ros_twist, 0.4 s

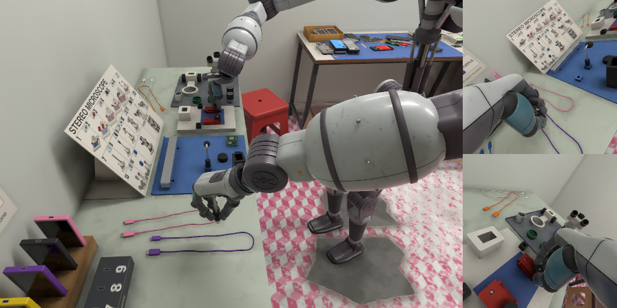R 602 -327 859, 1 1 -100, 3 -100 -1, 15, tips 21 39 153, 33 76 154, 9 74 155. L 778 271 913, 0 0 -100, -78 63 0, 5, tips 21 -44 152, 34 -67 154, 8 -71 153. Base. Camera 881 694 1478, -24 -72 -65, -95 32 -1

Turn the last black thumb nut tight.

right_twist: {linear: {x: 0.000, y: 0.001, z: 0.000}, angular: {x: 0.00, y: 0.00, z: -0.13}}
right_gripper: {position: 0.014}
right_thumb: {thumb_x: -0.009, thumb_y: -0.029, thumb_z: 0.008}
right_index: {index_x: 0.002, index_y: 0.012, index_z: 0.005}
right_middle: {middle_x: 0.001, middle_y: 0.011, middle_z: 0.006}
left_twist: {linear: {x: 0.000, y: 0.000, z: 0.000}, angular: {x: 0.00, y: 0.00, z: 0.00}}
left_gripper: {position: 0.000}
left_thumb: {thumb_x: 0.000, thumb_y: 0.000, thumb_z: 0.000}
left_index: {index_x: 0.000, index_y: 0.000, index_z: 0.000}
left_middle: {middle_x: 0.000, middle_y: 0.000, middle_z: 0.000}
cmd_vel: {linear: {x: 0.000, y: 0.000}, angular: {z: 0.000}}
